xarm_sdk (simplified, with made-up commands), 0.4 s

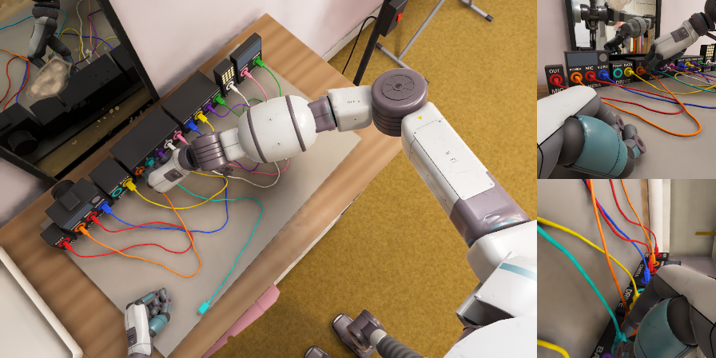R 870 50 66, 77 2 -63, -8 99 -7, 2, tips 23 42 153, 24 73 155, 9 56 79. L 585 273 -5, 15 -58 -80, -96 12 -27, 0, tips 47 -78 126, 30 -53 81, 8 -51 80. Base. Camera 374 84 1095, 22 -22 -95, -70 -71 0
right.set_servo_cartesian([869.9, 49.6, 66.1, -173.7, 50.4, -170.3])
right.set_gripper_position(11)
right.move_thumb(23.1, 42.5, 152.6)
right.move_index(24.4, 73.0, 155.3)
right.move_middle(8.7, 55.8, 78.8)
left.set_servo_cartesian([585.1, 273.1, -4.8, -161.2, -32.5, -107.5])
left.set_gripper_position(0)
left.move_thumb(46.9, -78.0, 126.2)
left.move_index(29.7, -53.4, 81.4)
left.move_middle(7.6, -51.1, 80.3)
base.move(0.0, 0.0, 0.0)

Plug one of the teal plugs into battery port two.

right.set_servo_cartesian([878.3, 49.0, 64.2, -173.5, 50.5, -170.2])
right.set_gripper_position(0)
right.move_thumb(26.1, 77.2, 137.5)
right.move_index(31.0, 36.7, 137.3)
right.move_middle(8.7, 55.7, 78.4)
left.set_servo_cartesian([584.7, 272.8, -14.4, -161.7, -33.9, -107.0])
left.move_thumb(46.3, -79.7, 125.7)
left.move_index(29.8, -52.8, 80.8)
left.move_middle(7.7, -48.9, 79.5)
